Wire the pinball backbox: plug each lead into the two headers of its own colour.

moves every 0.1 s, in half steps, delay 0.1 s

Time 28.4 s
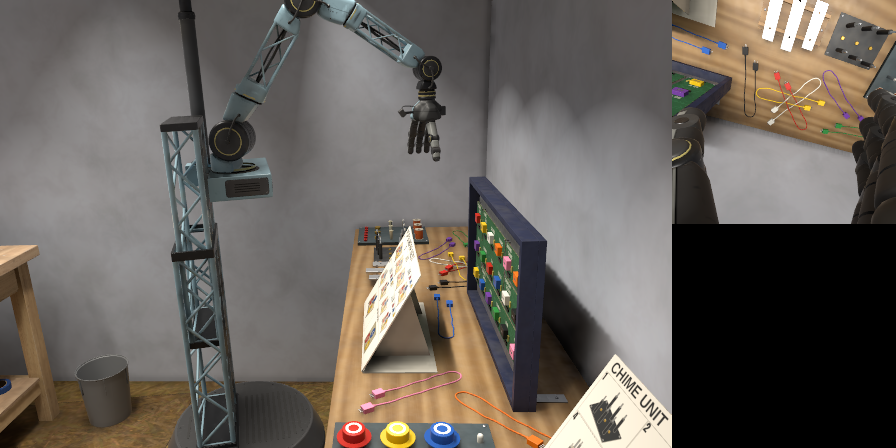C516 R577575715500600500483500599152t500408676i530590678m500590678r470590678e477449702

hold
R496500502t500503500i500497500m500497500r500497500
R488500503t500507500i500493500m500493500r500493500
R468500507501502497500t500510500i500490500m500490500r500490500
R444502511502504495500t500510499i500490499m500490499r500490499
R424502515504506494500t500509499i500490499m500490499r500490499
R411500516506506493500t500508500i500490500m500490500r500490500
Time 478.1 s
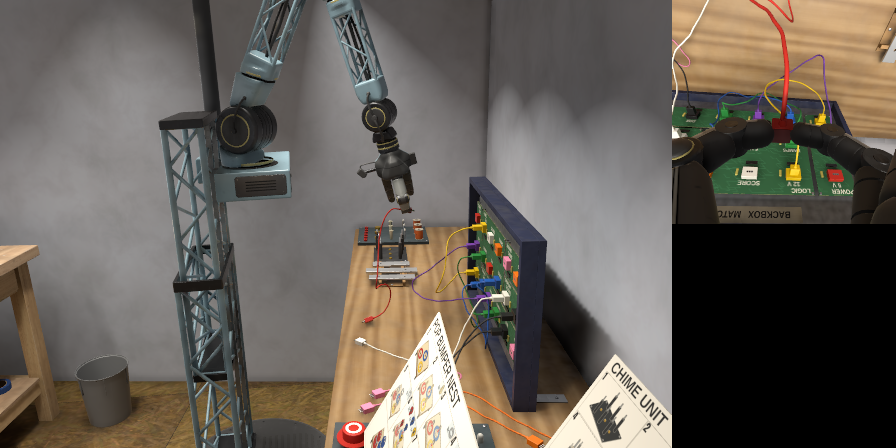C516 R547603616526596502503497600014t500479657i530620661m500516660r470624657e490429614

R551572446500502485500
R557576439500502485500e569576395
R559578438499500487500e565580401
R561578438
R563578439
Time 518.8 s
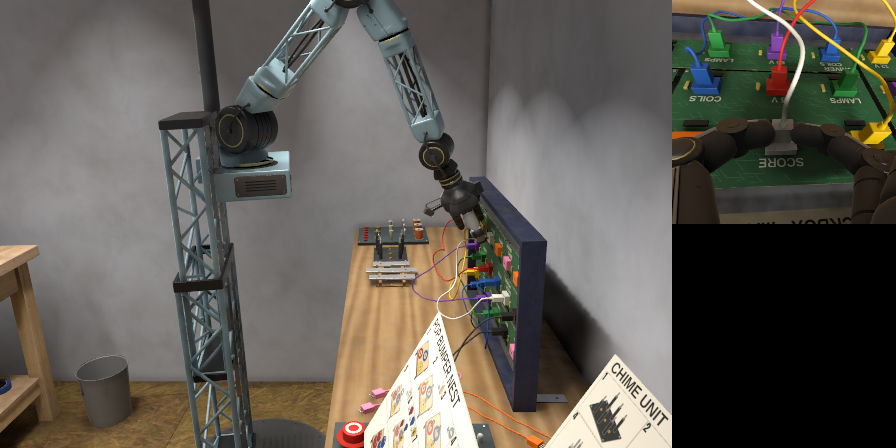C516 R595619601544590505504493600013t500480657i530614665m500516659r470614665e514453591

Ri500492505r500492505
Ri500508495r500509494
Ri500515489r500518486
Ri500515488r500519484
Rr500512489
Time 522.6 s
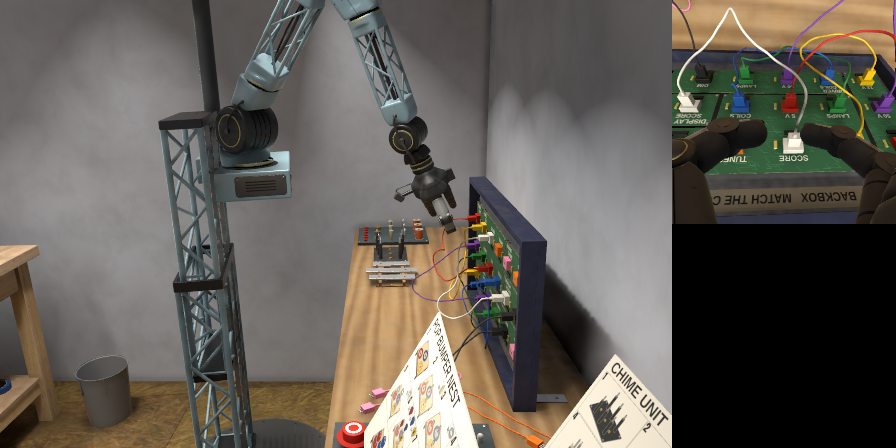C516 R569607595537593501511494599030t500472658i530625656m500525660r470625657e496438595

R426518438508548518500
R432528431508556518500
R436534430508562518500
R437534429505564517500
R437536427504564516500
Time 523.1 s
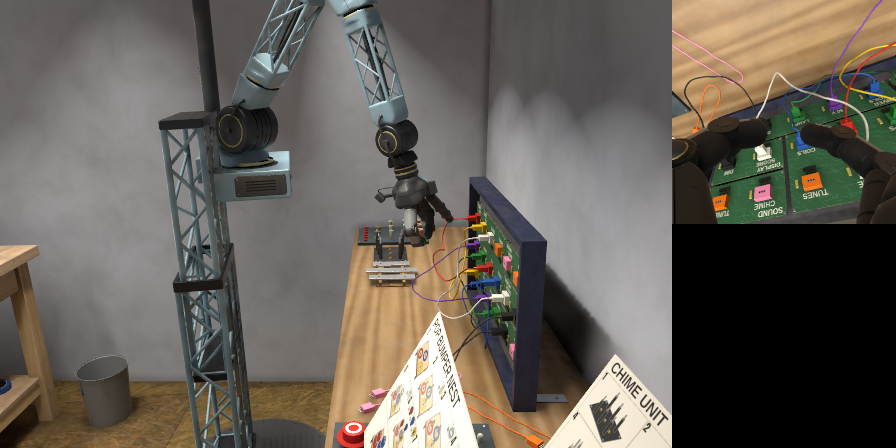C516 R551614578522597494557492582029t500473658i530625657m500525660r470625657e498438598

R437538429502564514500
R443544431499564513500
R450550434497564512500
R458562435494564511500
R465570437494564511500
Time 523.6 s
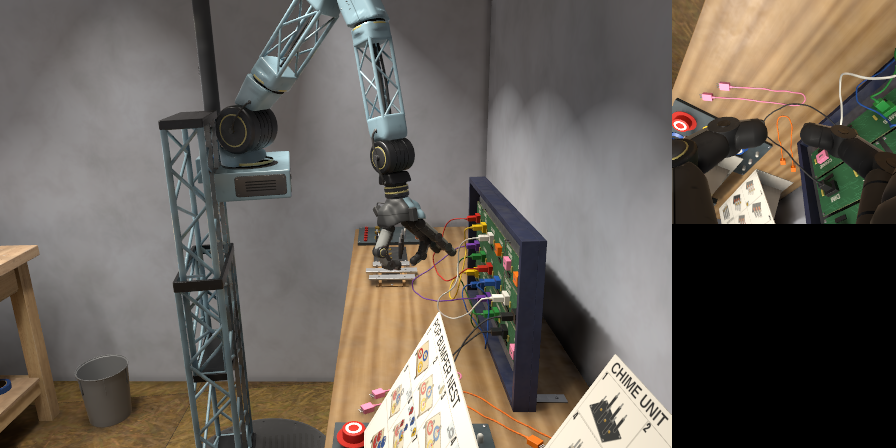C516 R537626560506599486592499539029t500473658i530625657m500525660r470625657e512447599

R467574438491564510500
R469574437489564509500e594590523
R470576439485562506500e593596524
R470576439485562506500e588604524
R471574441483560505500e583608526
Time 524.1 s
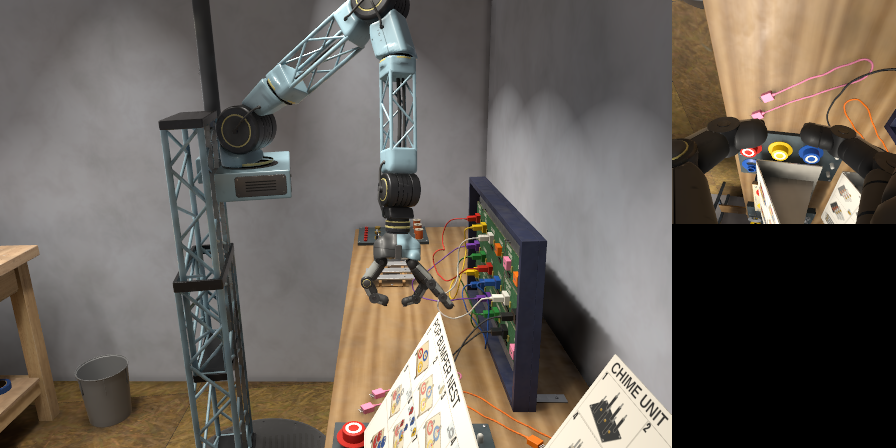C516 R528645544490597479598507483029t500473658i530625657m500525660r470625657e534470603

R474574444482558503500e576614526
R478576453479558502500e570616527
R482582458479558502500e565622525
R489584468477554501500e557624532
R494586474477550501500e551630539
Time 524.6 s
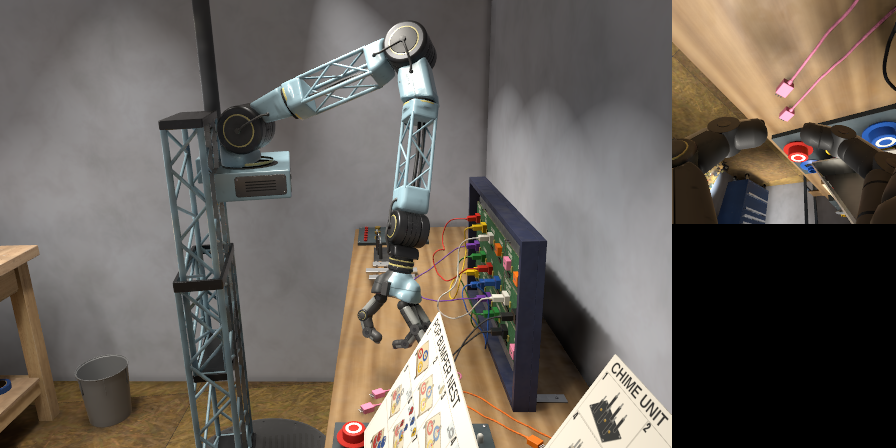C516 R523664532475593473577502436029t500473658i530625657m500525660r470625657e551500609

R496580484480540500500e535612522
R495570489488528497500e520580500
R497552493494514496500e507550486
R499532498e502524488
R503514501497500499500e500504494
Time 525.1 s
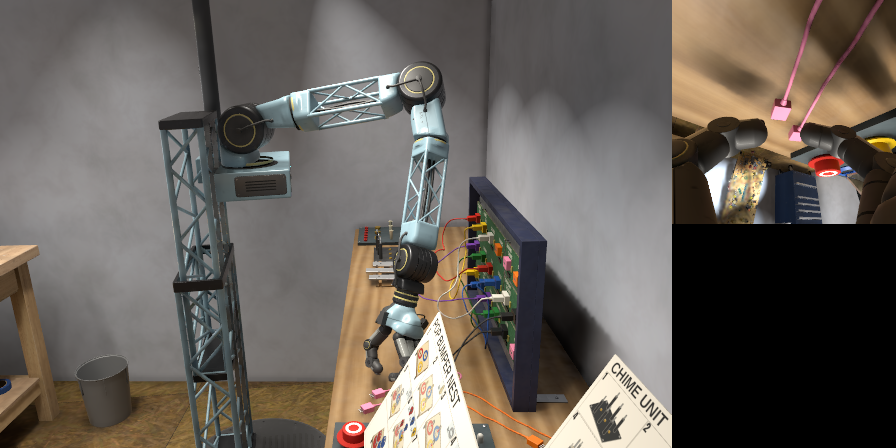C516 R522680529469590470560494421029t500473658i530625657m500525660r470625657e557519611

Re499498498
hold
hold
hold
R497506497
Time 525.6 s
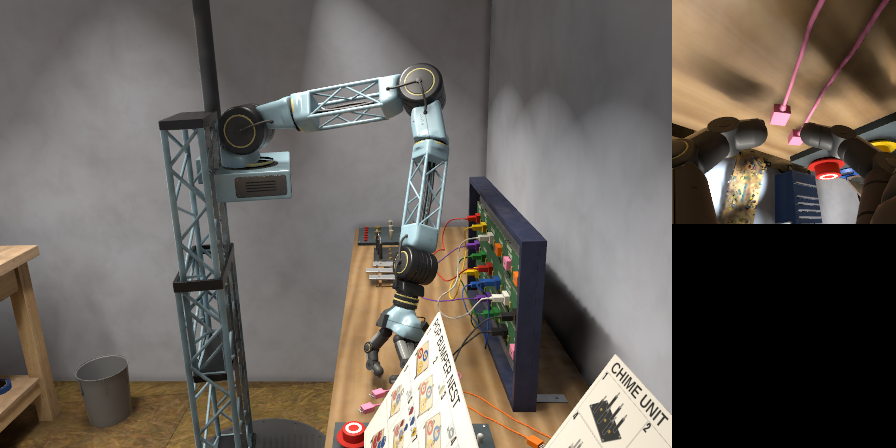C516 R522680529470590469561493421029t500473658i530625657m500525660r470625657e557520611

R493514494502498499500
R490524491
R490526491
R491526495500498500500
R494520496
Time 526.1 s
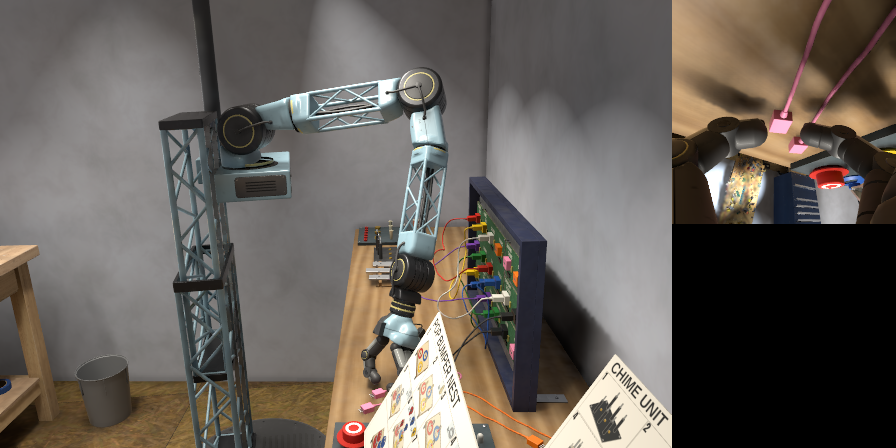C516 R520685528470590470561494421029t500473658i530625657m500525660r470625657e556523605

R496514495
R497510497
R499506498
hold
hold
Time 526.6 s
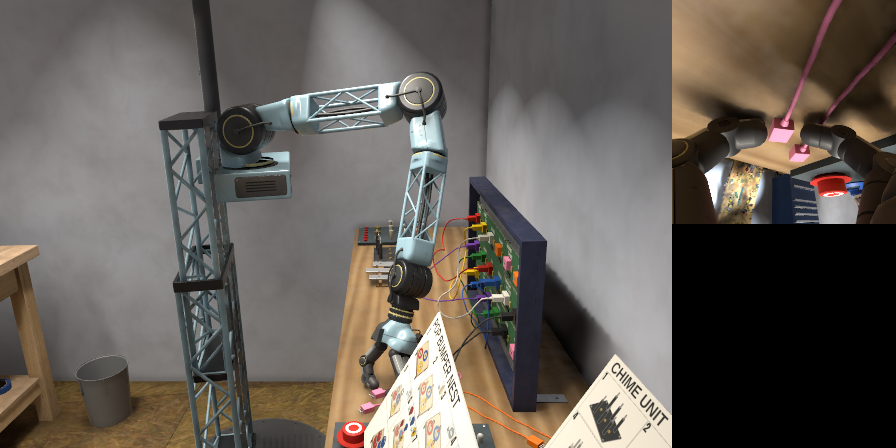C516 R519688527470590469562494422029t500473658i530625657m500525660r470625657e556525603

hold
Rt500504500m500497500
R501502502t500505500m500495500
Rt500505500
Rt500504500m500495500
Rm500495500
Rt500503500
Rt500499499i500499501m500499499
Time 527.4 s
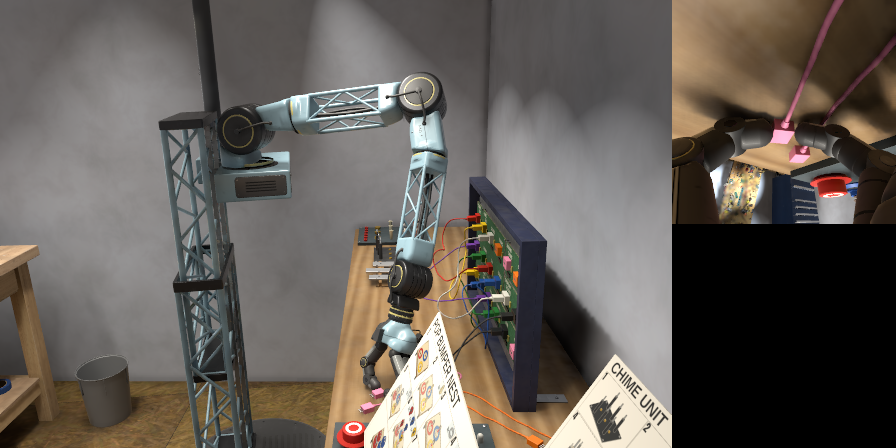C516 R519688527470590469562494422018t500478658i530625657m500519660r470625657e556525603

Rt500501498i500495505m500497498r500496504
Ri500493506r500493506
Rt500502499i500493506m500497499r500493506
Ri500493506r500494505
Ri500493506r500495504
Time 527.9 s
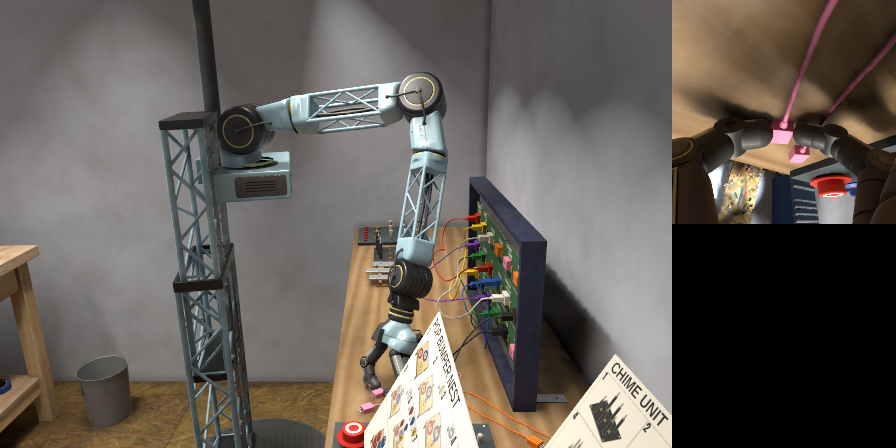C516 R519688527471590469562493422017t500478657i530621660m500518659r470619662e556524603

Ri500494505m500497499r500495503
Rt500502500i500494505m500496499r500496503
Rt500503499i500493505r500495503
Ri500493505r500493505
Ri500493506m500496498r500494504
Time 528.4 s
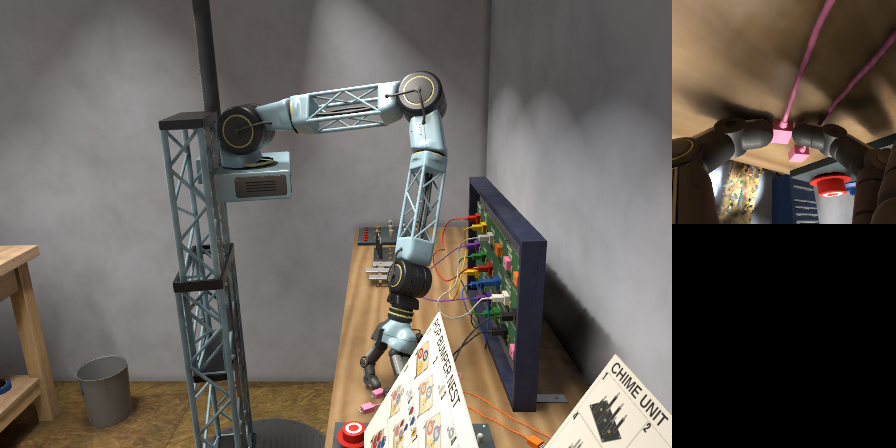C516 R519688527471591469562493422016t500478658i530619662m500518660r470611668e555524603

Rt500503499i500492506r500494503
Rr500497502
Rr500497501
Rr500496502
Ri500492506r500497501
R498500501t500505498i500493505m500492497
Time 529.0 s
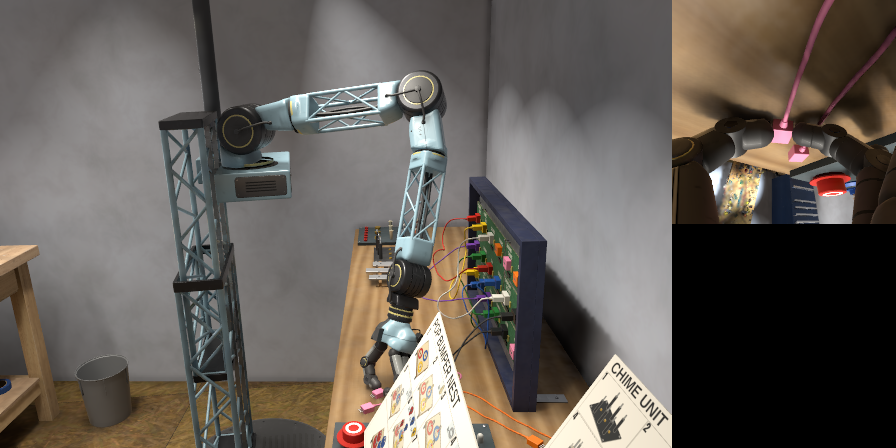C516 R519688527472591469562492422016t500478658i530618663m500518659r470602673e555524602

R498492501503498503500t500509496m500486494
R496476500503492503500t500510495i500492506m500485492r500497501
R494452500503486503500t500511495i500492505m500485493r500495502
R493426499501478502500i500492505r500495503
R493408499501474502500i500495503r500496502
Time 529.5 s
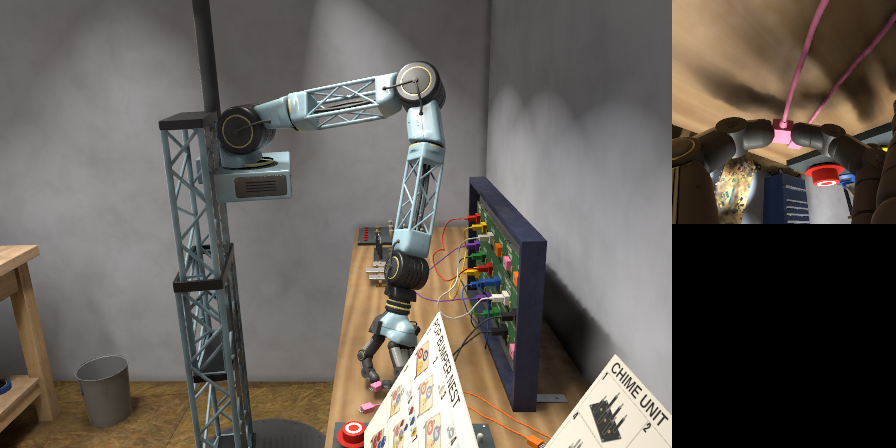C516 R518679527474591467569494428014t500479658i530607670m500517659r470598675e553513601

R493402499501472502500i500494504m500485492
R492400501503472501500
R492398501503472501500
R491398499501470502500i500499500
R495398498500470500500
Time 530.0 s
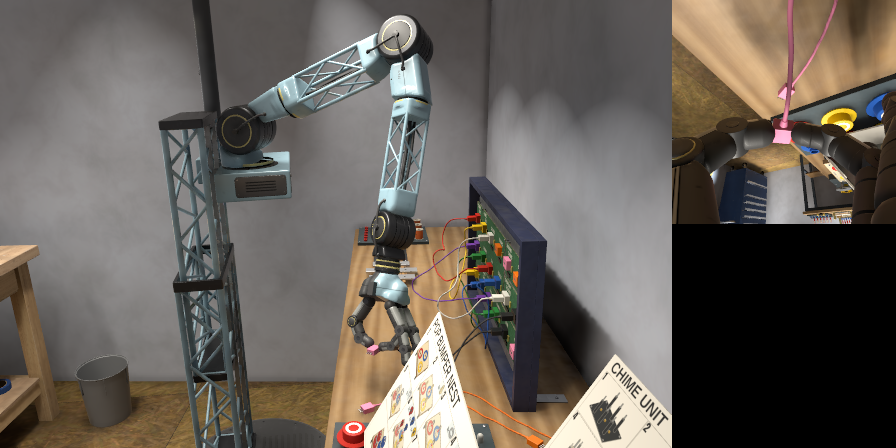C516 R516653527482591462585495448014t500479658i530601674m500517659r470595676e542485599

R497398499500472500500
R501398497501472502500i500498501
R502400499501472502500i500496502
R504400498503472501500
R505398496503472501500
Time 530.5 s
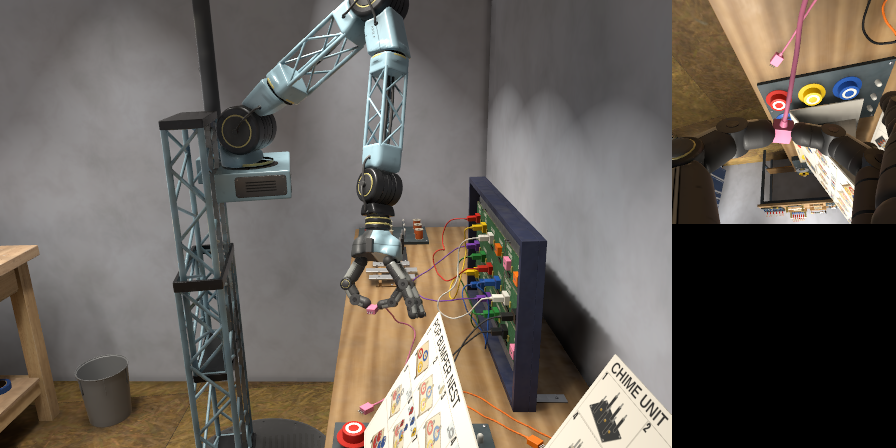C516 R516627527493591460596495471014t500479658i530599675m500517659r470595676e525459603

R505402496506472500500
R506410500514474498500i500498501
R505422496517478499500
R504452494513486499500
hold
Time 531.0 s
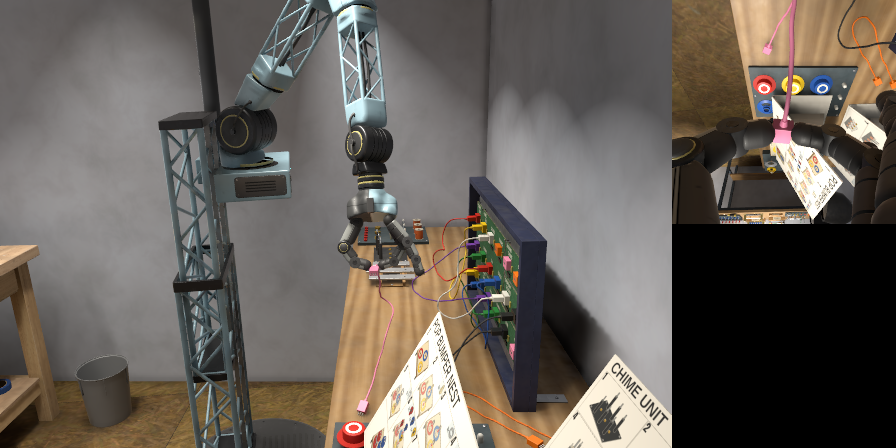C516 R518607526501595468600496491014t500479658i530597676m500517659r470595676e502439601

R503500501
hold
R500500500
hold
hold
hold
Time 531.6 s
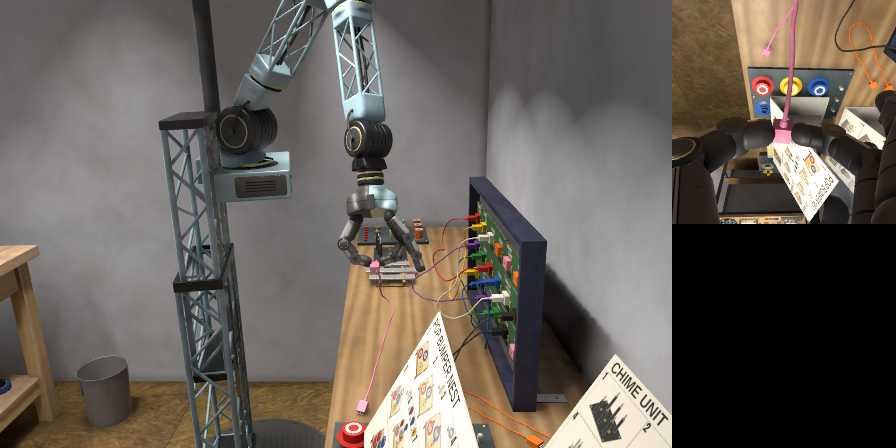C516 R518607526501595468600496491014t500479658i530597676m500517659r470595676e501439601

hold
Ri500508495r500508496
Ri500510495r500510495
Ri500510494r500510495
Ri500510494r500510494
Ri500510494r500510494
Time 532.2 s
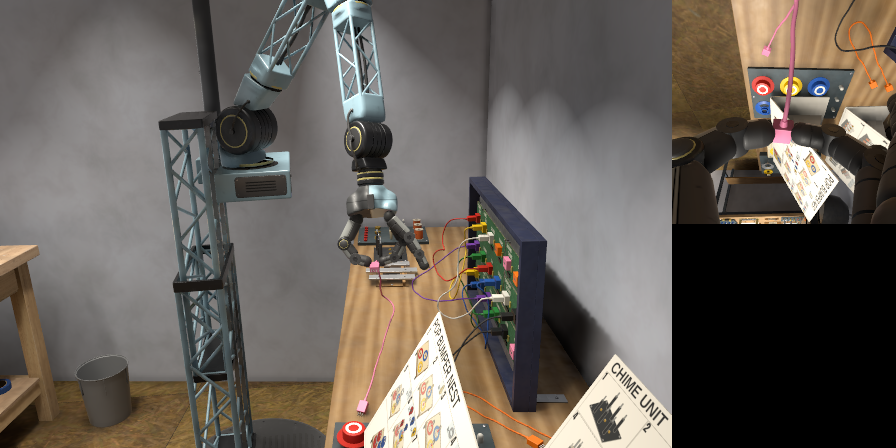C516 R518607526501595468600496491014t500479658i530607670m500517659r470606670e501439601

Ri500509494r500510494
Ri500509493r500509493
Ri500507495r500509493
hold
hold
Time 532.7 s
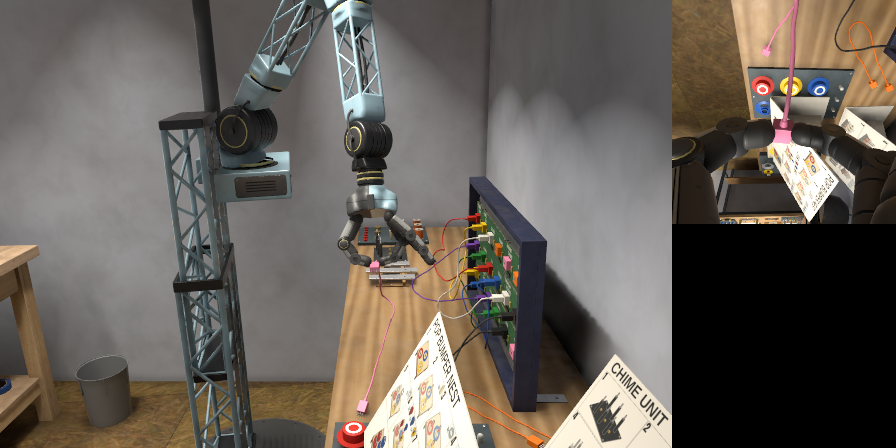C516 R518607526501595468600496491014t500479658i530620661m500517659r470620660e501439601

R502494499500498500500
R501484497503494501500
R502464495507488501500e465476500
R503444492509482501500e444464500
R506426489511476500500e422456500
